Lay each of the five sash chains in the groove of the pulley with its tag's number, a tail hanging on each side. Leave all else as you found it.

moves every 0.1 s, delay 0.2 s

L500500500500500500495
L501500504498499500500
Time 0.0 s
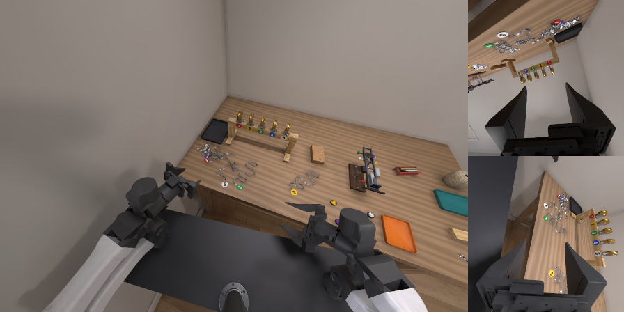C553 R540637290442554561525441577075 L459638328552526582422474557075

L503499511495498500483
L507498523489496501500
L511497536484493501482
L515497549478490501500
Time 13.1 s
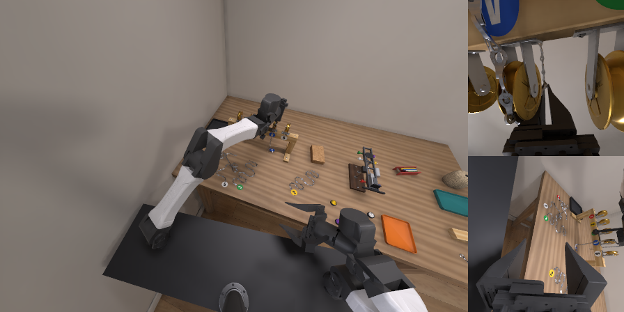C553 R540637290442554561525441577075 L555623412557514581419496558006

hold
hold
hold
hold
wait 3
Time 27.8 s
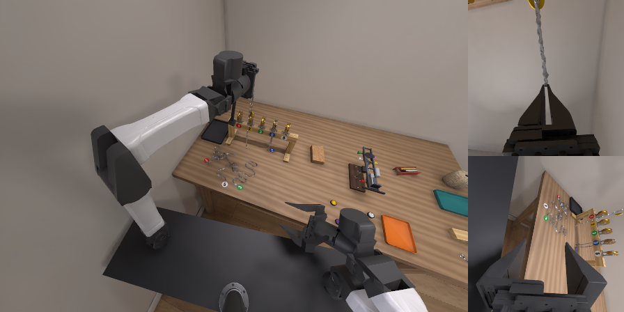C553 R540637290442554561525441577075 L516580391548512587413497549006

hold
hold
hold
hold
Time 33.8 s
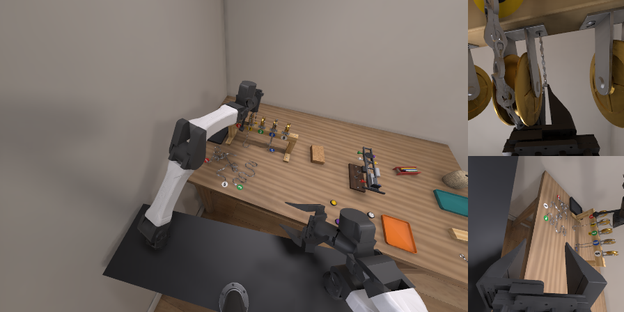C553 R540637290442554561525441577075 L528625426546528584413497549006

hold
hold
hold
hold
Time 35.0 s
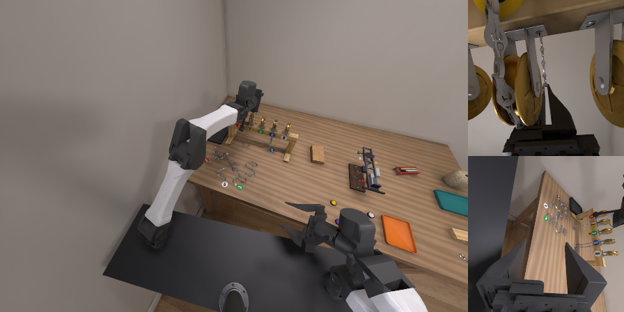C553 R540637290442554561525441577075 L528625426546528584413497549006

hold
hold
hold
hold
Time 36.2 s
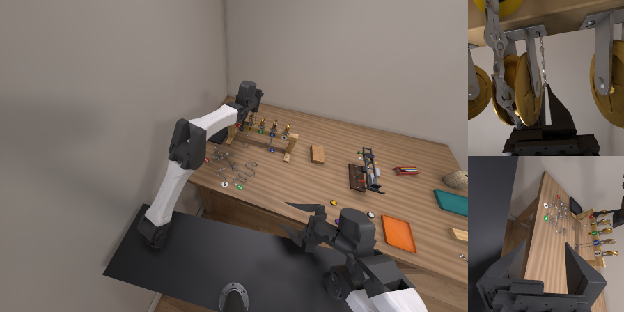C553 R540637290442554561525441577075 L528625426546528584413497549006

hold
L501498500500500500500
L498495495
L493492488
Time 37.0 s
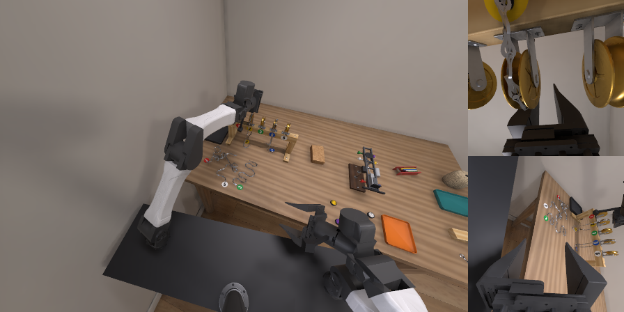C553 R540637290442554561525441577075 L525622421547529583413497550028

L473483453497500502500
L470492448494499503500
L466506445491499504500
L462517447489499505500
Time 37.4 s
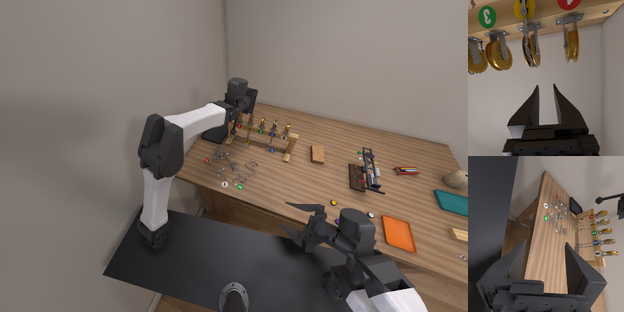C553 R540637290442554561525441577075 L517615407547532582414497550028

L457530456488498506500
L453539466488498507497
L450545477488497506500
L450547484488497506500
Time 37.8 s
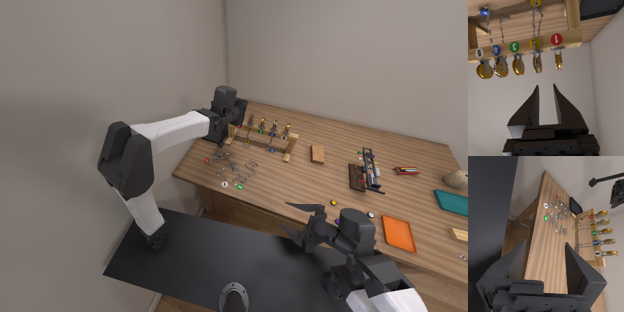C553 R540637290442554561525441577075 L504620389544544579413497550028

L451548487488497506500
L452547488489497505500
L457542489490498504500
L465533491492498503497
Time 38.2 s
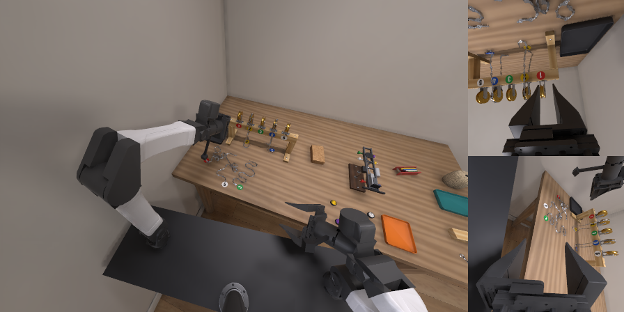C553 R540637290442554561525441577075 L485637382536559573411498546025

L474524495494499503500
L483518497496499502500
L491510498498500501500
hold
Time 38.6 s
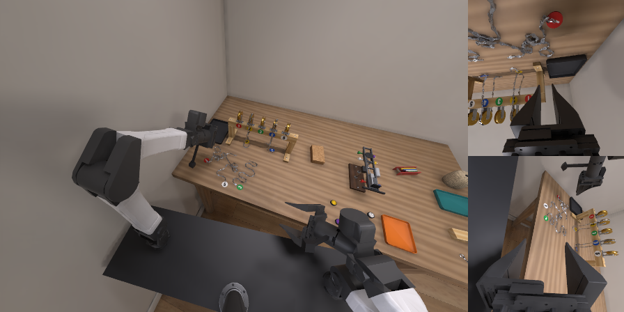C553 R540637290442554561525441577075 L470651379530569566410498543022

hold
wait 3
L501504499500504500500
L501507498500507500503
L500512497501511500500
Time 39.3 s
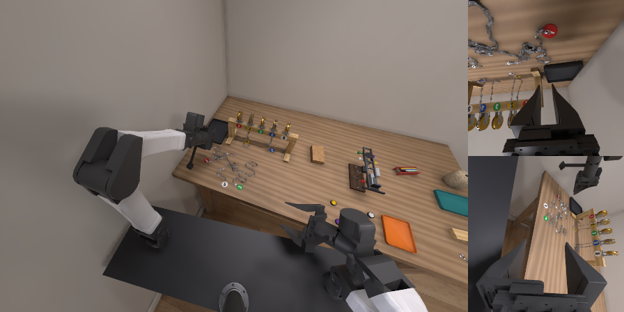C553 R540637290442554561525441577075 L469653378529570565409498542022

L500515496501514500500
L500518495501516499500
L500519495501517499500
L499520495501518499500
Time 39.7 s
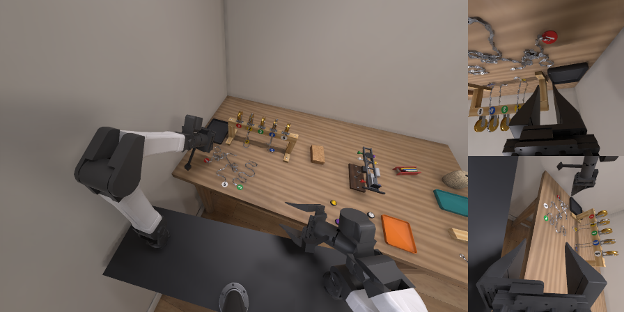C553 R540637290442554561525441577075 L468657377537570561415498553025

L499520494501518500503
L500520494500517500500
L500520495500515500500
L501522498501511499500
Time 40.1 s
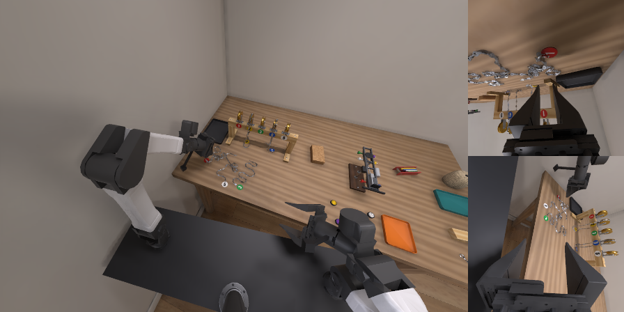C553 R540637290442554561525441577075 L468664375550569552429498570028

L502522501501507499500
L502520501
L502516501
L501509501
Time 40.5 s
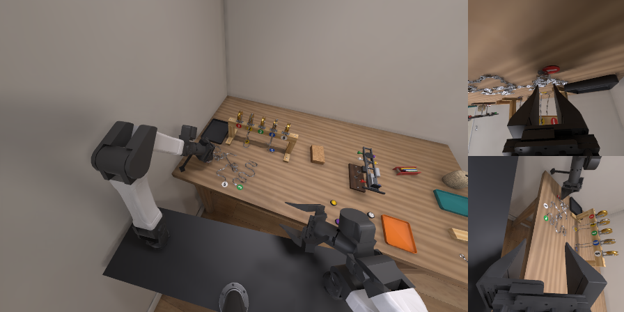C553 R540637290442554561525441577075 L468672374557569544440499580028

hold
hold
L500502501501500501472
hold
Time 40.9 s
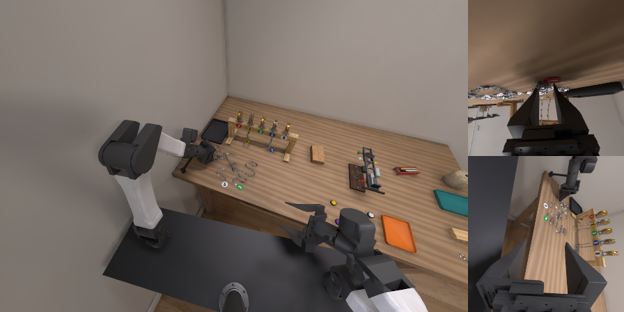C553 R540637290442554561525441577075 L469676374558569543441499580028

hold
hold
hold
hold
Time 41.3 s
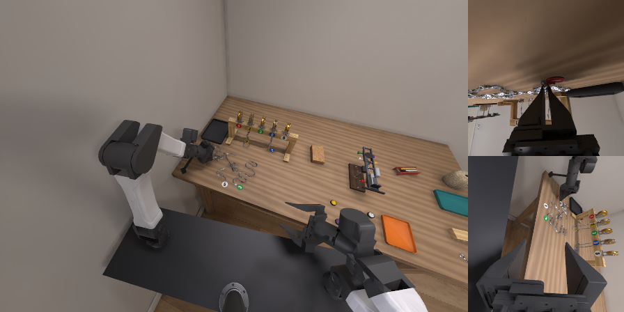C553 R540637290442554561525441577075 L469676373559569543441500581006

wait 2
L498496499501498501500
L497491495501495501500
L497486488501490501500
L498484482501485501500
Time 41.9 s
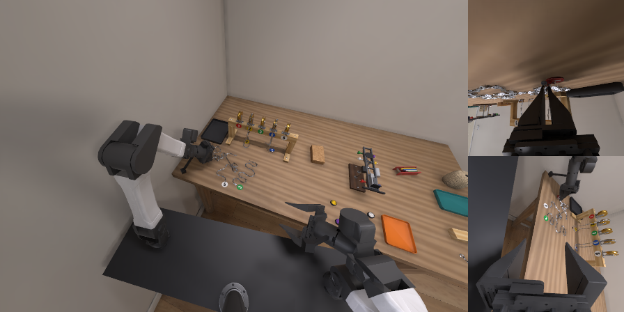C553 R540637290442554561525441577075 L469675373558569544440500580006

L499488478501482501500
L498493476501479500500
L498497475500478500500
L498499475500479500500
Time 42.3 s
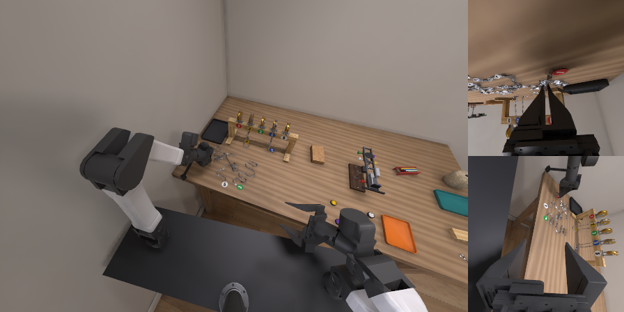C553 R540637290442554561525441577075 L468670366548569554426498567006

L498504474501483500500
L499509474501489500500
L499511478500493500500
L500509484
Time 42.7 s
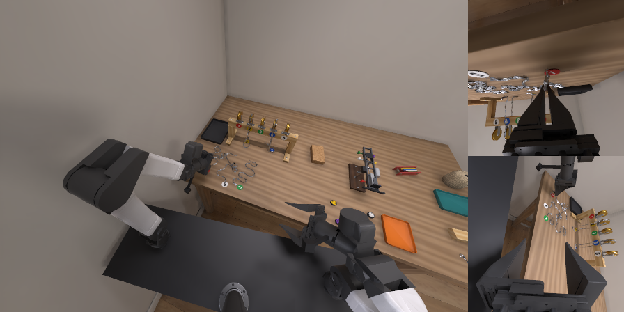C553 R540637290442554561525441577075 L467672354532569564412498547006

L500505492501498499500
L500501497
hold
L500499501
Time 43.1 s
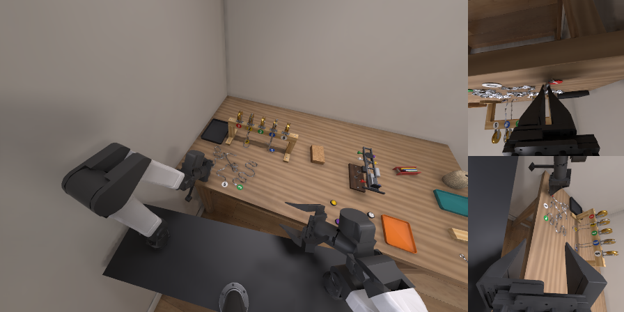C553 R540637290442554561525441577075 L467675350531570565410498544006

hold
L500499501501499500510
L500498501
hold
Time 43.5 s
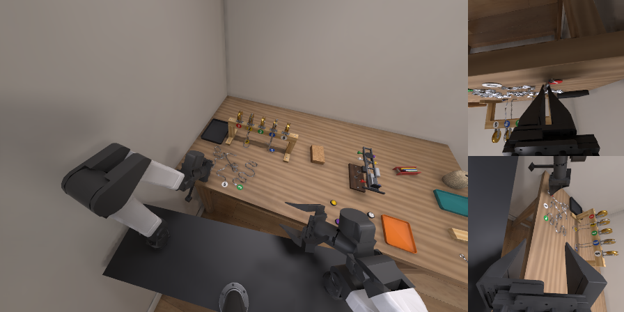C553 R540637290442554561525441577075 L467675350531569565410498544006

L500498501
L500497501
L500492501
L500485501
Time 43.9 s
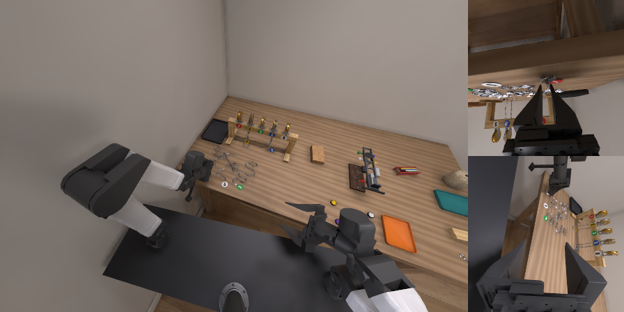C553 R540637290442554561525441577075 L468674350531569566410498544016

L501474503
L502464507499499500509
L504463516
L505468523498500501503
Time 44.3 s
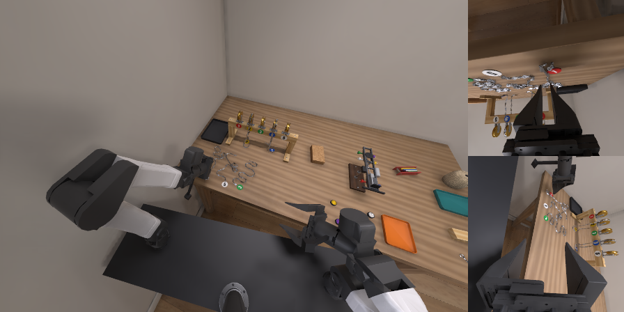C553 R540637290442554561525441577075 L468667351531569566410498544017

L505477523
L504486518
L503494510
hold
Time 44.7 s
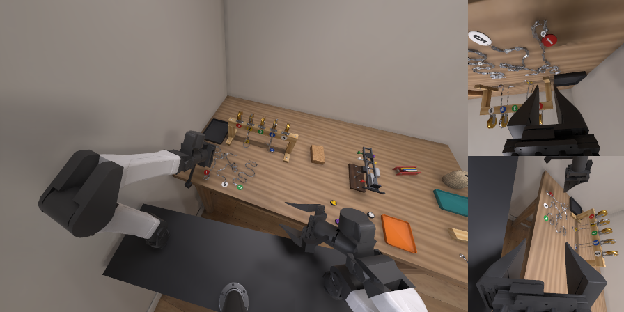C553 R540637290442554561525441577075 L470656359530570565410498543028

hold
hold
L501506501499500501500
L503513504
L504522508500499500500
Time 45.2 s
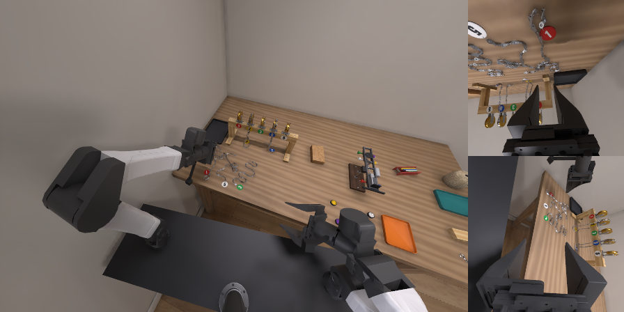C553 R540637290442554561525441577075 L470655361530570565410498543028

L506528511500498500500
L507532512500497500500
L506533511
L504528509
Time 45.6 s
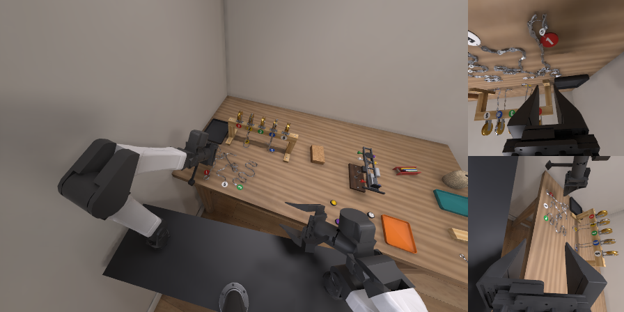C553 R540637290442554561525441577075 L472662363529571565410498543028

L502523506
L501518504
L501515502
hold
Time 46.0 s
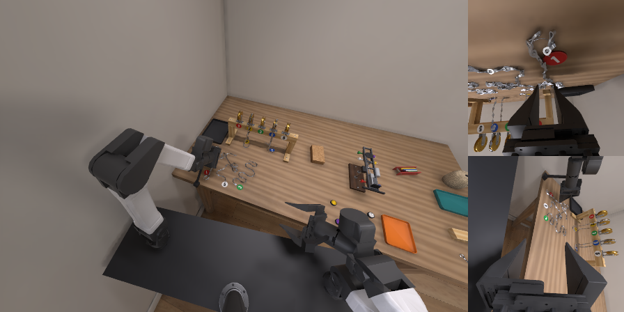C553 R540637290442554561525441577075 L473673366528571565409498541028

L500504501
L499503500500499500472
hold
hold
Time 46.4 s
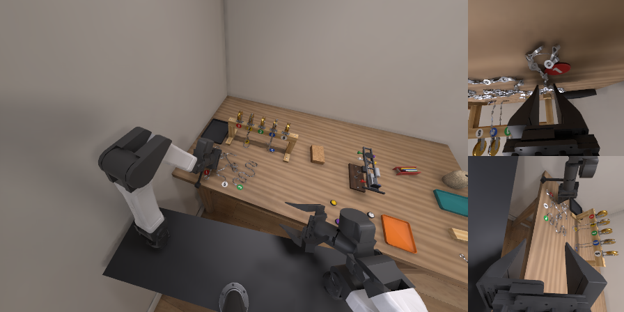C553 R540637290442554561525441577075 L474676367528570565409498541026

hold
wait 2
L497495500
L497487501
L497472501501499501500
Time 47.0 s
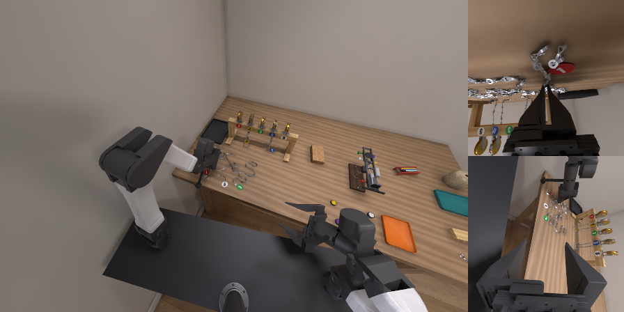C553 R540637290442554561525441577075 L474676367529570565409499542006

L498459502502499500500
L498445502
L498436501503500500500
L499430500504501500500
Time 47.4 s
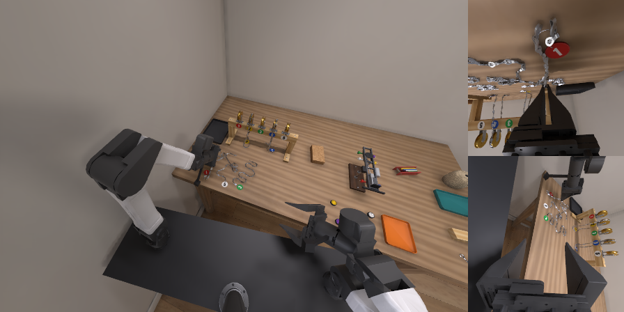C553 R540637290442554561525441577075 L474667367528570566409499541006

L500429499505501499500
L500428499505502498500
L501428499506502498500
L503429498507503498500
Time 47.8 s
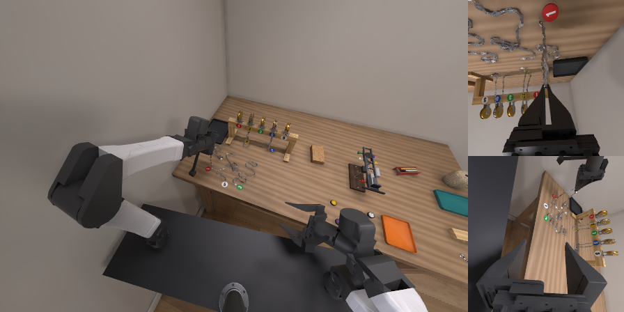C553 R540637290442554561525441577075 L474643367530566568409498542006

L504428500508503497500
L509430507510504496500
L515433515511505495500
L523439525513506493500
